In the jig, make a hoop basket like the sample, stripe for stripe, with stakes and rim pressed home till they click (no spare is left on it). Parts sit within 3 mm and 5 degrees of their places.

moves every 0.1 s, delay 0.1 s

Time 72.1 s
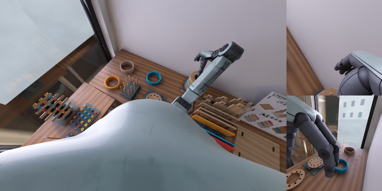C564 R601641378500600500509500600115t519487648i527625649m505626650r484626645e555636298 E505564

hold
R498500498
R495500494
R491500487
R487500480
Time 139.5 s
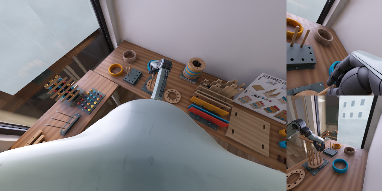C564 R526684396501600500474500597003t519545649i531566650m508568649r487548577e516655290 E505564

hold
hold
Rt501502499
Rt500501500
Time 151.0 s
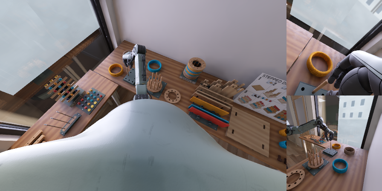C564 R469677411499600501424499565015t519539648i531574650m508573649r487548580e500641313 E505564

R489518507500493500500
R495520503500497500500
R499518501t500501500i500499500m500499500
R501515499i499500500
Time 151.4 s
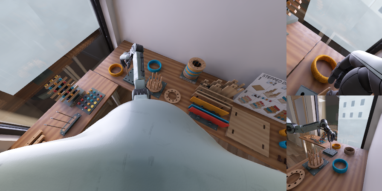C564 R464684413499600500418499557015t519539648i531574650m508573649r487548580e500639315 E505564

R501510500r500500498
R500505500501500500500i500501500r500500501
Rt500501500i500499500r500500499
Rr500500499
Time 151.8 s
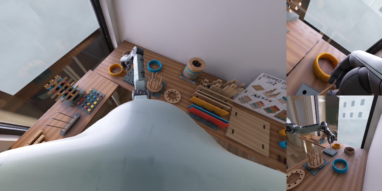C564 R464688413499600501418499558014t519540648i530574650m508573649r487548579e500640314 E505564

Ri500499500r500500498
Rm500499500r500500501
Rt500504500i500496500m500496500
hold
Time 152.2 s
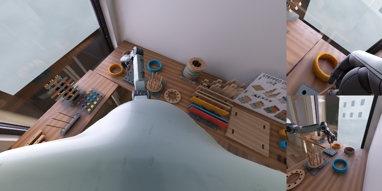C564 R464688414499600501418498558011t520541648i530572650m508571649r487548579e500640314 E505564

Rt500504500i500496500m500496500
Rt500504500i500495500m500496500
Rt500499500m500495500
Rt499500500i500499500m499500500
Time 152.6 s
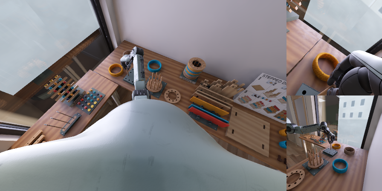C564 R464688414499600501418498558004t520544649i531567650m508567650r487548580e500640314 E505564

Rt500502499m500500499r500500499
R500499500r500500498
R500495500t501504499m500499500
R500490500i500499500r500500498
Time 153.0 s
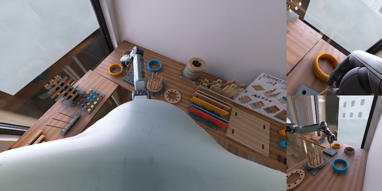C564 R464687413499600501418498558004t520544649i531568650m508568650r487548578e500640314 E505564

R500483500
R503479499i500498499
R514480494t500502500
R528485488
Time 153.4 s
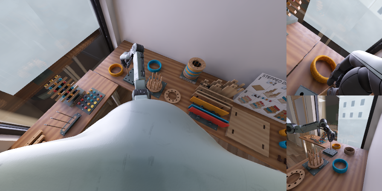C564 R467679412499600502418498558003t520545649i531567650m508567650r487548577e501640314 E505564

R541492483
R549498480
R551500479
R551501478
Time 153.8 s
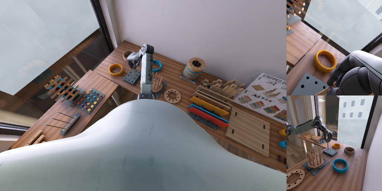C564 R487676404499600502418498558003t520545649i531567650m508567650r487548577e509645308 E505564

R550501478
R551501479
R550501479
R547502481
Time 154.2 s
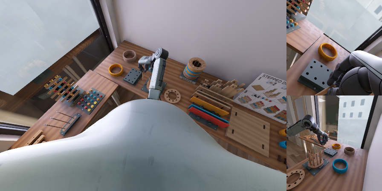C564 R509676395499600502418498558003t520545649i531567650m508567650r487548577e518648302 E505564

R533507487
R517510493
R506508497
hold
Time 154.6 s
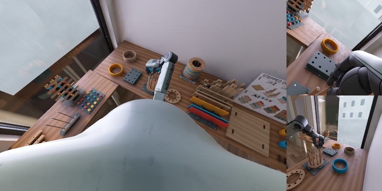C564 R519679391498600501418498558003t520545649i531567650m508567650r487548577e522649299 E505564

hold
hold
R504502501
R507503503
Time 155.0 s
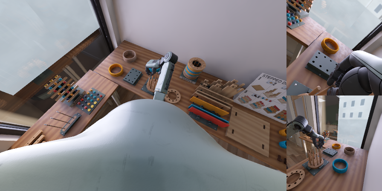C564 R519680391499600501418498558003t520545649i531567650m508567650r487548577e522649300 E505564

R506503502
R502503500
R500506500
R499508500
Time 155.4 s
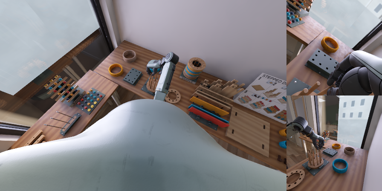C564 R521682392499600501418498558003t520545649i531567650m508567650r487548577e523648300 E505564

R497509499501500498500
R495509498501500496500
R496506498
hold
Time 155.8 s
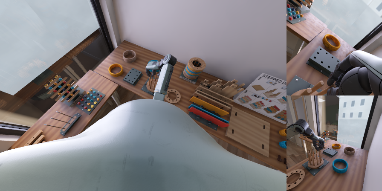C564 R520685391502600502418501558003t520545649i531567650m508567650r487548577e521650298 E505564

R500500500
hold
Ri500499500
Rt500501500i500499500
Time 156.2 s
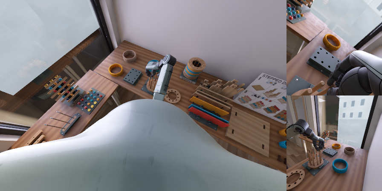C564 R520685391502600502418501558003t520545649i531567650m508567650r487548577e521650298 E505564

Rt500499500i500501500m500501500
hold
Rt500499500i500502500m500502500
Rt500498500
Rt500496500i500504500m500504500
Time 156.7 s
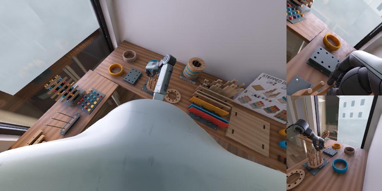C564 R520685391502600502418501558006t519544649i531569650m508568650r487548577e521650298 E505564

Rt500495500i500505500m500505500r500500501
Ri500504500r500500502
hold
Rr500500502
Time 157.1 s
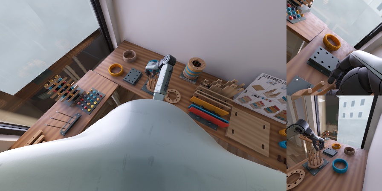C564 R520685391502600502418501558015t519539649i531573650m508573650r487548578e521650298 E505564

hold
R500499500
R500496500
R500491500
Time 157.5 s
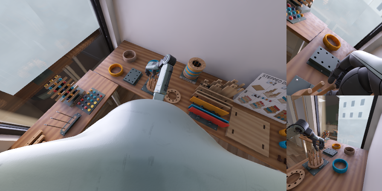C564 R520685391502600502418501558016t519539649i531574650m508574650r487548580e521650298 E505564

R500484500
R500479500
R500480500
R500484501
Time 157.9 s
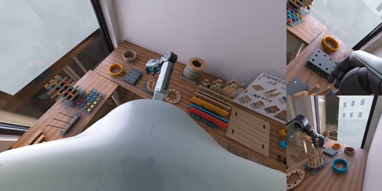C564 R520677391502600502418501558016t519539649i531574650m508574650r487548580e522648300 E505564

R500489500
R500493500
R500497500
hold
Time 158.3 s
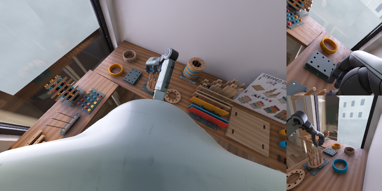C564 R520673391502600502418501558016t519539649i531574650m508574650r487548580e522648301 E505564

hold
Rt505502500i500506501m500501500
Rt532514496i503531502m501517505r500499508
Rt555536482i504566491m501557504r498510540
Rt555555463i503580474m499589487r494559563
Rt527565449i500563468m497581475r491612538
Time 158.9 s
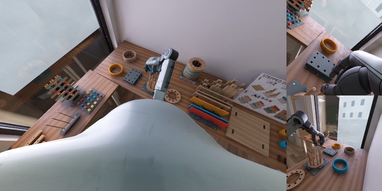C564 R520673391502600502418501558037t563560641i535620649m509610657r486549605e522648301 E505564

Rt495555454i499535474m497553470r493614496
Rt488531473m498523481r497571472
Rt492510493i499501500m499507493
Rt499492507i492473522m499478515r500495504
